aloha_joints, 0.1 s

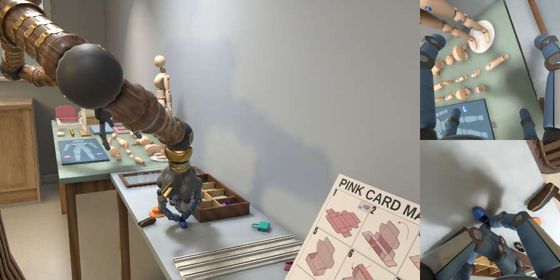R joints 65 71 -124 111 64 -51 -41, 539 -211 26, 9 30 -95, -13 95 29, 0, tips 0 35 114, 11 0 174, 0 -8 140, -12 0 175. L joints 107 69 -129 144 8 -81 165, 447 466 180, 52 35 -78, 45 -89 -10, 195, tips 0 110 179, 110 0 179, 0 -110 179, -110 0 179. Torso joints 460. Base. Camera 278 -1301 500, 30 93 -21, 95 -31 0
[1.868, 1.205, -2.254, 2.516, 0.137, -1.418, 2.880, 1.00, 0.000, 0.110, 0.179, 0.110, 0.000, 0.179, 0.000, -0.110, 0.179, -0.110, 0.000, 0.179, 1.127, 1.236, -2.160, 1.943, 1.112, -0.884, -0.708, 0.00, 0.000, 0.035, 0.114, 0.011, 0.000, 0.174, 0.000, -0.008, 0.140, -0.012, 0.000, 0.175, 0.460, 0.000, 0.000, 0.000]

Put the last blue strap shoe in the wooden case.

[1.868, 1.205, -2.254, 2.516, 0.137, -1.418, 2.880, 1.00, 0.000, 0.110, 0.179, 0.110, 0.000, 0.179, 0.000, -0.110, 0.179, -0.110, 0.000, 0.179, 1.127, 1.236, -2.160, 1.943, 1.111, -0.884, -0.708, 0.00, 0.000, 0.034, 0.120, -0.004, 0.000, 0.165, 0.000, -0.015, 0.128, 0.003, 0.000, 0.166, 0.460, 0.000, 0.000, 0.000]
